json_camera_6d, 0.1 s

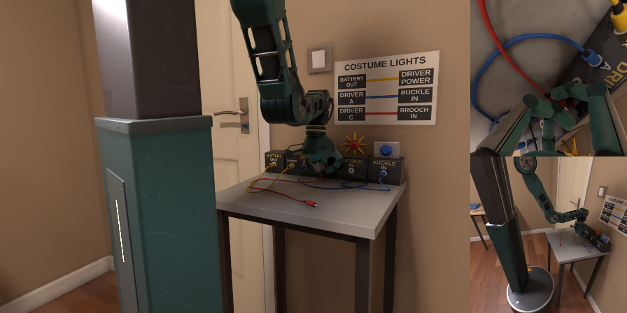R 287 58 1026, 33 76 55, 48 -64 60, 20, tips 0 29 104, 12 7 133, -12 7 133. Base. Camera 273, -5 -98 -18
{"arm": {"position": [0.287, 0.058, 1.026], "rotation": [-0.814, -0.063, 0.578, 0.477, -0.642, 0.601], "gripper": 0.020, "thumb": [0.000, 0.029, 0.104], "index": [0.012, 0.007, 0.133], "middle": [-0.012, 0.007, 0.133]}, "base": [0.000, 0.000, 0.000]}

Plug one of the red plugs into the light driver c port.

{"arm": {"position": [0.291, 0.056, 1.032], "rotation": [-0.814, -0.062, 0.577, 0.471, -0.652, 0.594], "gripper": 0.006, "thumb": [0.000, 0.028, 0.104], "index": [0.001, 0.001, 0.126], "middle": [-0.002, 0.002, 0.127]}, "base": [0.000, 0.000, 0.000]}
